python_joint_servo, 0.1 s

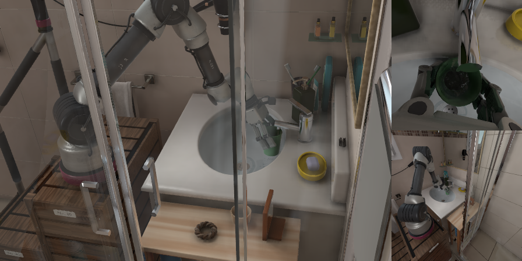R joints -41 44 117 -93 24 -40, 800 261 -9, 52 -10 -85, -18 -98 1, 69. Camera 925 -1038 878, -25 80 -54, 96 25 -7
arm.servo_j([-0.718, 0.760, 2.040, -1.629, 0.427, -0.694])
arm.gripper.move(0.069)

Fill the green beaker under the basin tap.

arm.servo_j([-0.720, 0.755, 2.051, -1.640, 0.428, -0.680])
arm.gripper.move(0.055)
